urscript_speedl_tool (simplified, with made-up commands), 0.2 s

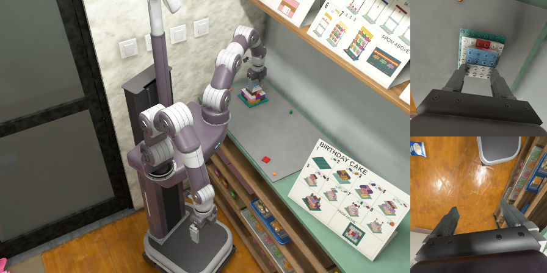R -25 1265 787, 0 100 0, 60 0 80, 94. L 256 1310 1711, 0 100 1, 87 -1 49, 56. Base. Camera 2231, -1 70 71, 100 2 0

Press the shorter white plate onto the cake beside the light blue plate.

right: speedl(in_tool([0.000, 0.000, 0.000, 0.00, 0.00, 0.00]), a=5)
right: rq_move(0)
left: speedl(in_tool([-0.002, 0.003, 0.025, 0.00, 0.00, 0.00]), a=5)
left: rq_move(132)
set_base([0.000, 0.000, 0.00])
